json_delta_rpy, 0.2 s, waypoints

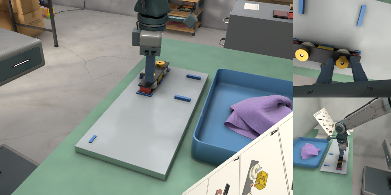R 540 235 59, 0 0 -100, 44 -90 0, 34. Camera 844 -314 394, -41 73 -55, 86 51 3

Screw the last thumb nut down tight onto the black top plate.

{"arm": {"position": {"x": 0.2, "y": -0.4, "z": 0.2}, "rotation": {"roll": 0.0, "pitch": 0.3, "yaw": 27.4}}}
